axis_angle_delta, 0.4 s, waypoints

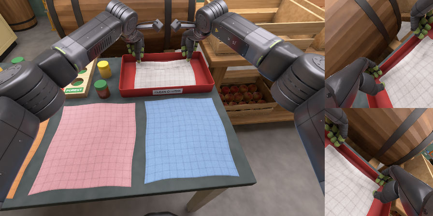R 748 -142 56, 0 0 -100, 99 16 0, 23, tips 15 28 125, 21 66 125, 4 66 125, -13 66 122, -28 68 109. L 744 57 57, 0 0 -100, -99 12 0, 23, tips 15 -28 124, 21 -66 126, 4 -66 125, -13 -66 122, -27 -68 109. Base. Head -3 42. Camera 156 -5 444, 63 -4 -78, -5 -100 1

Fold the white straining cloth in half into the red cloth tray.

right position: -3.3 -0.1 0.3; rotation: -0.04 -1.00 0.02 0.4; gripper: 7.1; thumb: 0.0 -2.6 0.0; index: 0.0 2.6 0.0; middle: 0.0 2.6 0.0; ring: 0.0 2.6 0.0; little: 0.1 2.3 -0.1
left position: -3.4 0.0 0.3; gripper: 7.1; thumb: 0.0 2.6 0.0; index: 0.0 -2.5 0.0; middle: 0.0 -2.6 0.0; ring: 0.0 -2.5 0.0; little: 0.1 -2.2 -0.1
base: 0.0 0.0 0.0
